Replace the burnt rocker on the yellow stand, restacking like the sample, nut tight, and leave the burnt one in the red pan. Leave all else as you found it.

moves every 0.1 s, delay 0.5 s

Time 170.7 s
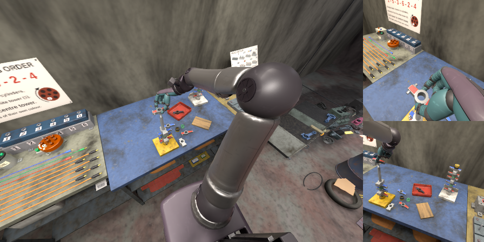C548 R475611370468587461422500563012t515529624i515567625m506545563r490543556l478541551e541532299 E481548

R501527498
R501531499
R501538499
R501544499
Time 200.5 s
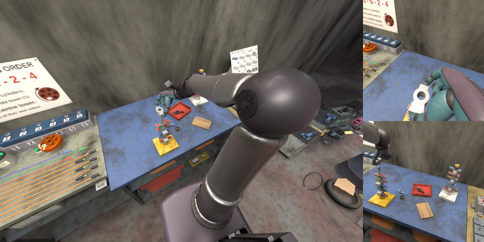C548 R476611370458587473445500584040t515509624i515582625m506545563r490543556l478542551e536528287 E481548

R501521499
R501520499
R501520499
R501519499
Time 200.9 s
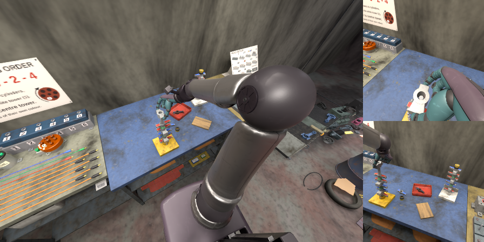C548 R476618370458587472445500584040t515509624i515582625m506545563r490543556l478542551e538529291 E481548

R501515499
R501511499t501520498i502480497
R501506499t500507500i500493500
Rt500499500i500501500
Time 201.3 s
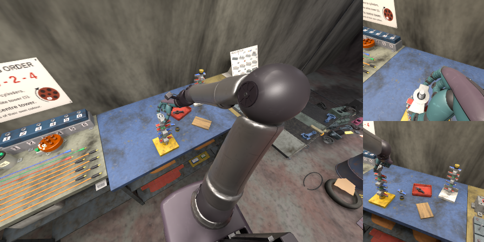C548 R475625370458587472445500583040t515509624i515582625m506545563r490543556l478542551e540531296 E481548

R500501499t500497500i500503500
Rt500495500i500505500
Rt500494500i500507500m500499505r500498504l501498502
Rt500497500i500505500m500498507l500499503
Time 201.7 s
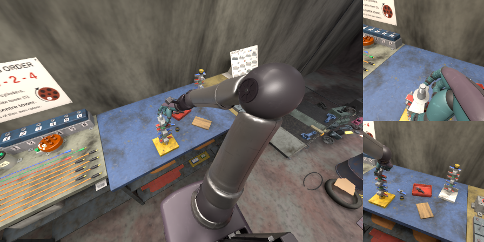C548 R475630370458587472445500584040t515509624i515582625m506545563r490543556l478542551e542532299 E481548

Ri500502500m500498507r500498507l500498506
Rt500501500m500500506r500500504
Rm500501504r500500502l500500503
Rm500501503r500500502l501500502
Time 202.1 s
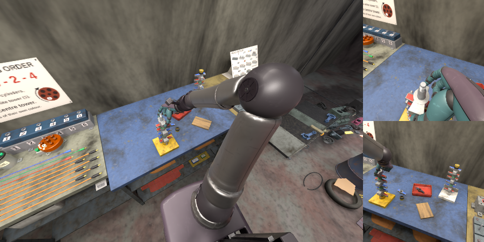C548 R475630370458587472445500584047t514504624i515587625m506545563r490543556l478542551e542532299 E481548

Rr500499503
Rr500500502
Rr500500502l500500501
hold
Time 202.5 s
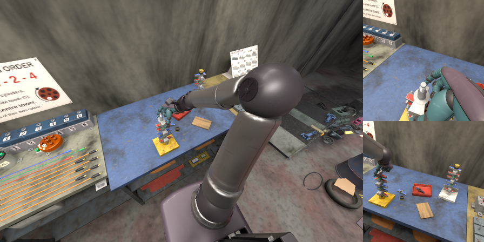C548 R475630370458587472445500584049t514502624i515591625m506543571r490541562l478539557e542532299 E481548

R501498499
R501497499
R502494499
R504492501
R513490507
R526490516
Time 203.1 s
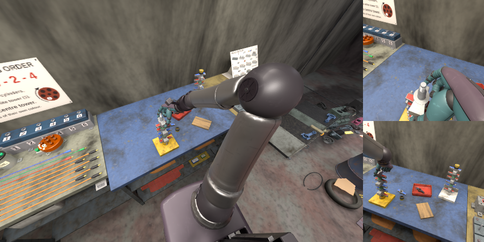C548 R475630370458587472445500584050t514503624i515591625m506544574r490540566l478539560e542532299 E481548

R538492526
R544495532
R540503535t500512500i500488500
R529514536
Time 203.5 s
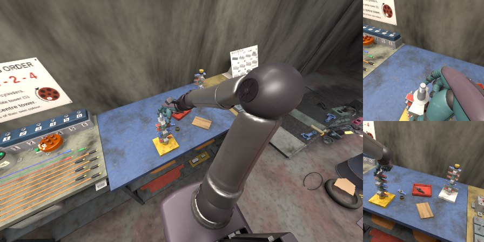C548 R476629370458587473445500584050t514503624i515591625m506544574r490540566l478539560e542532298 E481548

R513528536t500511500i500489500
R496541535t500503500
R485551535t500502500i500497500
R478556534501499500500t500502500i500498500
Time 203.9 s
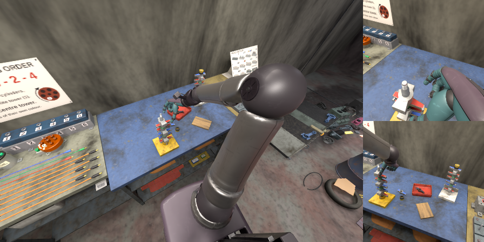C548 R487626378458587473445500584049t514503624i515590625m506544574r490540566l478539560e545534302 E481548

R476558534t501500500i500498500
R475558534t501506499i501493499m500500499r500500499l501500499
R476559533t500502500i500499500m500500501r500499500l501500500
R477559530t500501500i500502500m500500501r500499500
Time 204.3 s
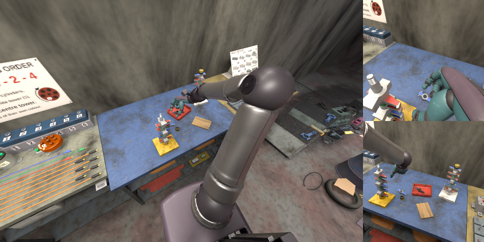C548 R491636390458586472445500583030t514515625i515577626m506544574r490540566l478539560e550543316 E481548

R482559525r500500501
R487558517500500500500i500501500
R493553510
R497542504
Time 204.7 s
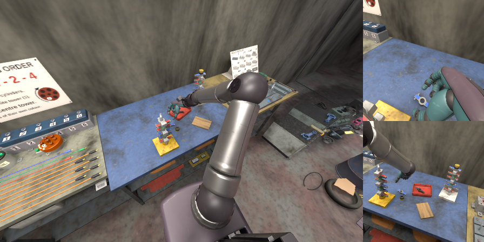C548 R483654401458586472444500583025t515519624i515572625m506544574r490540566l479539559e549557334 E481548

R499528501
R500515499
hold
hold
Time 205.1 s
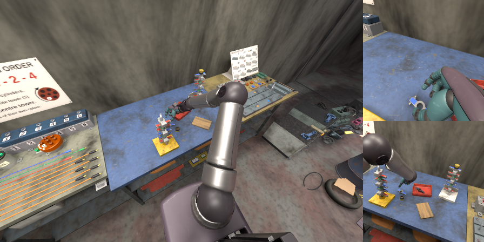C548 R478671409458586472444500583026t515518624i515576625m506544575r490540566l479539560e548570343 E481548

hold
R500501499
R500504499501499500500
R500510499501498500500
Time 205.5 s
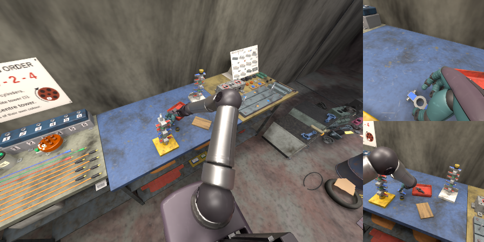C548 R477683410459586471444500583026t515518624i515575625m506544575r490540567l479539560e548579348 E481548

R500515499500497500500t500505500i500495500
R500516499500497500500
R500513499t500505500i500495500
R501508499t500504500i500495500
Rt500504500i500495500
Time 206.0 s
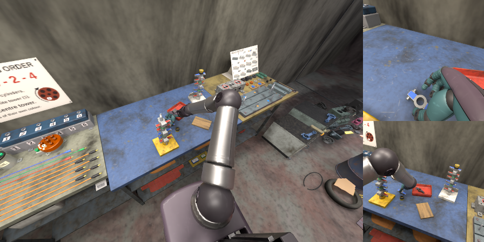C548 R477684410459587472444500583026t515518624i515575625m506544575r490540567l479539560e548580348 E481548

Rt500504500i500495500
Rt500504500i500497500
Rt500504499i500495499m500500499r500500499
Rt501512497i502487496m500500497r500500497l500500498
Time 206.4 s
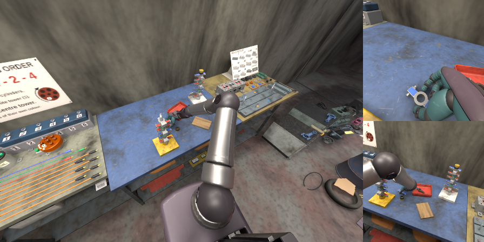C548 R477689410459587471441500581019t515523624i515570625m506544575r490540567l479539560e549585350 E481548

R500497499t502520493i503479492
R500492499t502522493i503478492m500500497r500500497l500500497
R500481499t502523493m500500497r500500497
R500469499i503479493m500500497r500500497l501501498
R502457499500499500500m500500497r500500497l501501498
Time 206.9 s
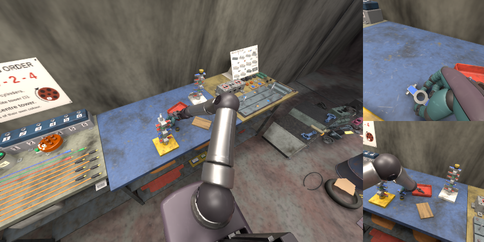C548 R477690410460587471441500581013t515527624i516566625m506544573r490540565l479539559e549585350 E481548

R504448497500498500500m500500497r500500497l500501498
R507441495500497500500
R511436494500496500500i504478492m500500497r500501497l500500498
R513433493500495500500
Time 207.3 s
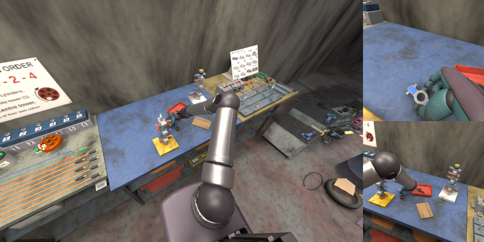C548 R477685410460587471441500581012t515527624i515565625m506544570r490540562l479540556e549581349 E481548

R514432492500494500500m500500497l500501498
R515432492500494500500e494463472
R515432492499494500500m500501498r499501499l500501499e494466473
R515431492499495500500
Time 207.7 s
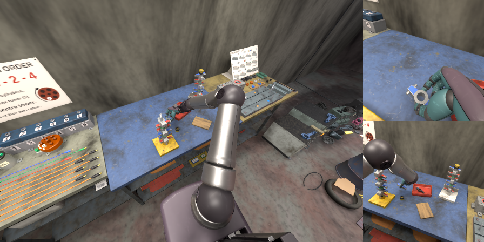C548 R479668409460587470439499579012t515528624i515565625m506544566r490540559l479541554e548569342 E481548

R514431492499494500500
R514433491500494500500r500502499l500500499
R512436489500494500500
R508443484500495500500
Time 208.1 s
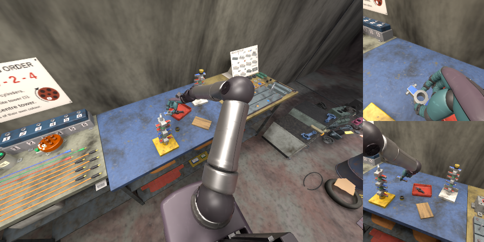C548 R484646407462587468434499575012t515528624i516565625m507544563r490541557l478542552e547556333 E481548

R503452479500495500500
R496463471500495500500
R489474463500494500500
R483485456499494500500
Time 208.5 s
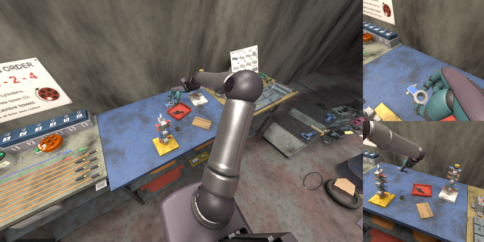C548 R488625404465587465430500571013t515528624i516565625m506545563r490543556l478542551e546548325 E481548

R478493451499495500500
R475499448499495500500
R474502446500495500500
R476503451500496500500
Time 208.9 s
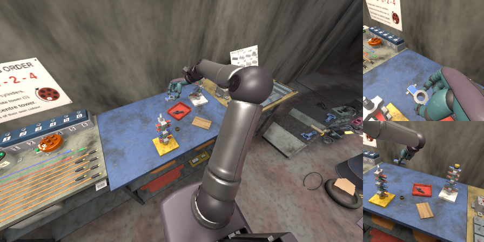C548 R488611397467587464426500567013t515528624i516565625m506545563r490543556l478542551e544541316 E481548

R481502461500497500500
R488501474500498500500
hold
hold
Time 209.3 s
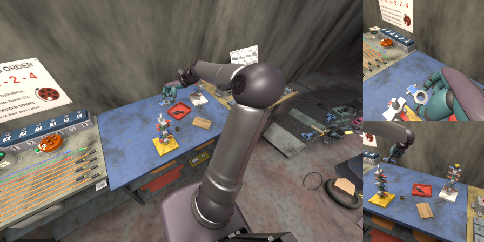C548 R481610383469587461423500563013t515528624i516565625m506545563r490543556l478542551e543537309 E481548

hold
hold
R501501499
R501503499
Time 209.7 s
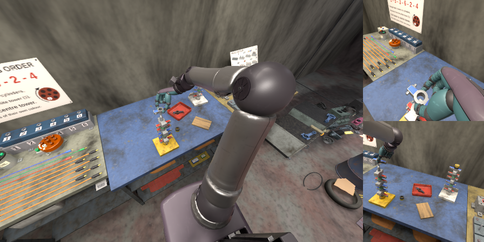C548 R475611371470587460420500561013t515528624i516565625m506545563r490543556l478542551e540533301 E481548

R501506499
R501510499
R501514499
R500518499
R500520499
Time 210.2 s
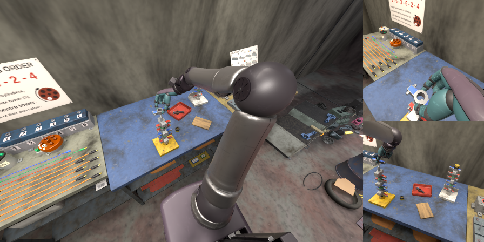C548 R475611370470587460420500560013t515528624i516565625m506545563r490543556l478542551e540532300 E481548

R500521499
R501521498
R501520498
R501516499
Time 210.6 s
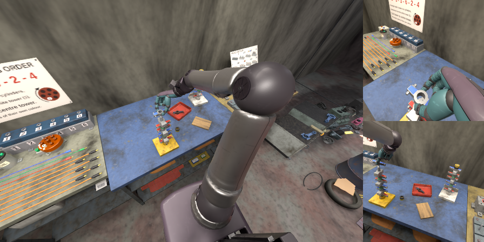C548 R475615370470587460420500560013t515528624i516565625m506545563r490543556l478542551e540533301 E481548

R501511499t501517495i502483495
R501507499t500506499i500494499
Rt500499500i500501500
Rt500497500i501503500
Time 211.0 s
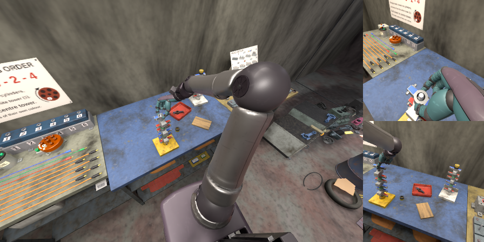C548 R475622370470587460420500560013t515528624i516565625m506545563r490543556l478542551e541534304 E481548

Rt501495500i501505500
Rt500493500i500507500m500499505r500498504l501498504
Rt500495500i499505500m500499506l500499503
Rm500500506r500498507l501498505
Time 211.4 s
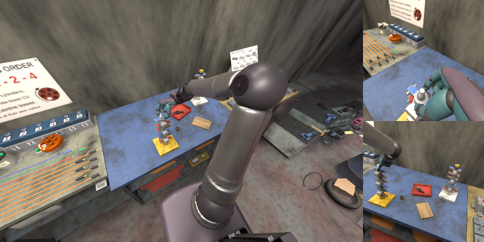C548 R475626370470587460420500560015t515526624i515567626m506545563r490543556l478542551e542536307 E481548

Rm500500506r500500504l500499503
Rm500500505r500500502
Rm500500504r500500502l500500502
hold
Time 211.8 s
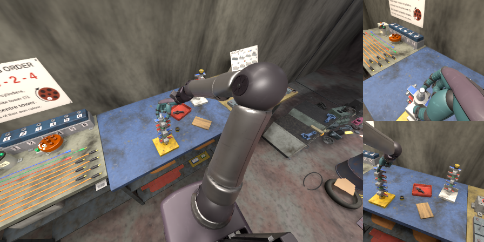C548 R475626370470587460420500560024t515520624i515574626m506544567r490541559l478540553e542536307 E481548

Rr500500502l501500502
Rr500500502l501500502
hold
R500499499
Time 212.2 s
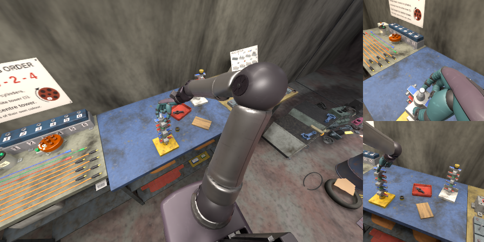C548 R475626370470587460420500560025t515519624i515574625m507544574r490541564l478539558e542536307 E481548

R500498499
R501495500
R502492501
R507490508
R516490519
R525492531
R532494540
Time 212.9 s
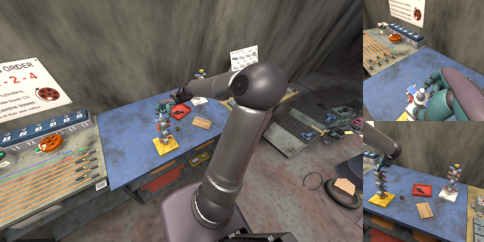C548 R475625370470587460420500560025t515519624i515574625m507544574r490541566l479539559e542535307 E481548

R533501542500501500500t500497500i500503500
R531511540500503500500
R526526533500506500500t500498500i500502500
R520540526500509500500
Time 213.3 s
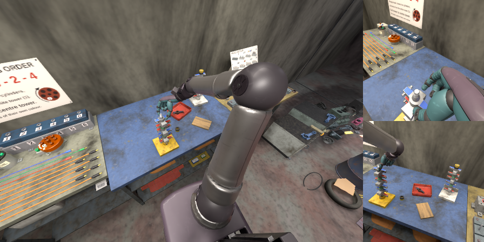C548 R478623374470587460420500560025t515519624i515574625m507544574r490541566l479539559e542536307 E481548

R515552520500511500500
R511560516501512500500
R509564514501513500500
R508566514501513500500
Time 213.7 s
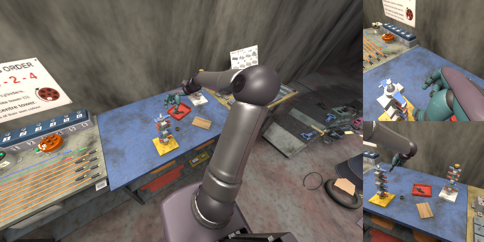C548 R488625388469587461422500562029t515517624i515577625m507544574r490541566l479539559e547542317 E481548

R508566513500513500500
R508565512500513500500
R507563509500513500500
R505561505501512500500
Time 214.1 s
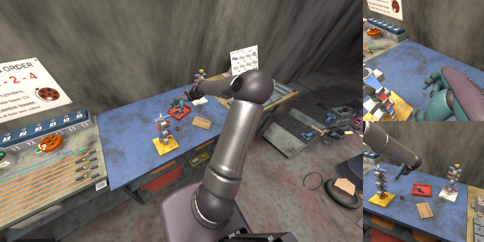C548 R493643395464587465430500572029t515517624i515577625m507544574r490541566l479539559e551550325 E481548

R503552501501510499500
R501541499501508499500
R500526499
R500513499500503500500
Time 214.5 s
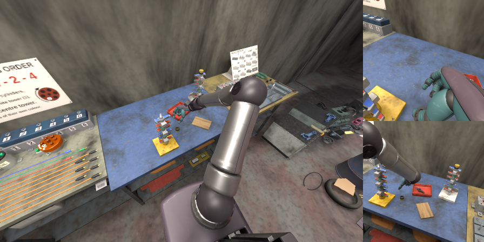C548 R495664400459586470441500581029t515517624i515577625m507544574r490541566l479539559e556561334 E481548

R500505499
hold
hold
hold
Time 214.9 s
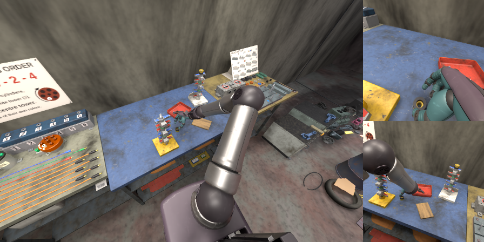C548 R495678400457587474449500586029t515517624i515577625m507544574r490541566l479539559e560569338 E481548

R500501499
R500505499
R500511499
R500515499t500506500i500495500
R500516499
R500513500t500505500i500495500
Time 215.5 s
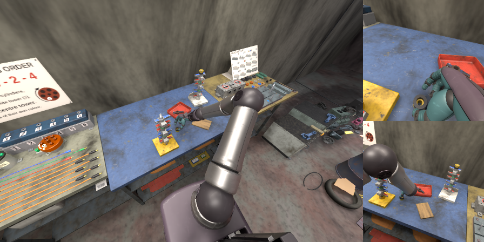C548 R495681400457587475450500587029t515517624i515577625m507544574r490541566l479539559e562572339 E481548

R500508499t500504500i500494500
Rt500504500
Rt500504500i500494500
Rt500500499i500498500
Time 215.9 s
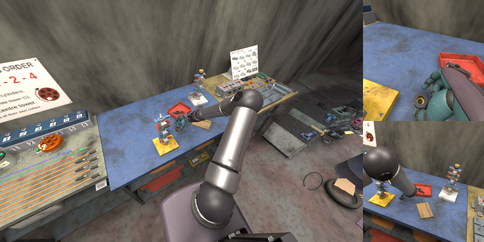C548 R495684400457586475450500587025t515520624i515574626m507544574r490541566l479539559e563575340 E481548

Rt500506498i501492498m500500499l500500499
Rt501514497i502486496m500500497r500500497l500500497
R500497499t502519495i503482494
R500491499m500500497r500500497l501501497
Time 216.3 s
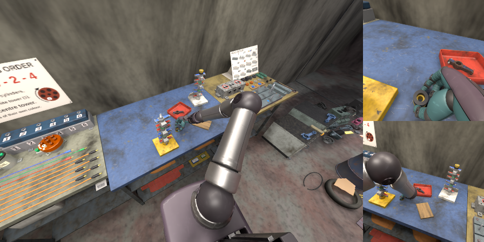C548 R495687400457587475450500587018t515524625i515569626m507544574r490541566l479539559e564577341 E481548

R500481499t502519495i503482495m500500497r500500497l501501498
R500469499m500500497l501501498
R500457498m500500497r500500497l500500498e486465484
R500447498e483458479
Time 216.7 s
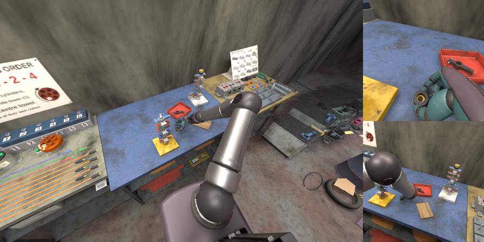C548 R495687400457587475450500587015t515525624i515567625m507544572r490541564l479539558e564577341 E481548

R501440495i501482494m500500497r500501497l500500498e481454474
R501435494500499500500e481453470
R502432493m500500497r500501498l500501498e481455466
R501431492500498500500e480458464
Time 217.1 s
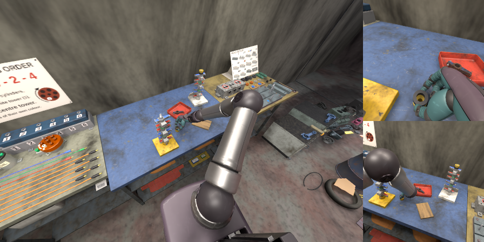C548 R495681400457587475450500587015t515526624i517567626m507544568r490541561l479540555e562571338 E481548

R502430492500498500500m500501498r499501498l500501499e480461463
R502430491500498500500
R502430491500498500500
R501431491
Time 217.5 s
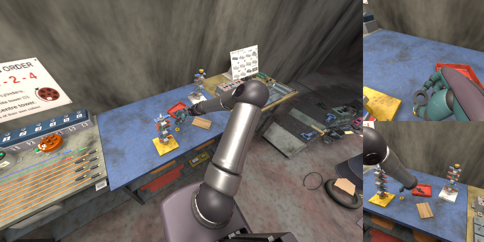C548 R496662399457587475450500587015t515526624i515566625m507544565r490542558l479540552e556555329 E481548

R499436489500498500500
R495442486
R490453481
R483463475500498500500
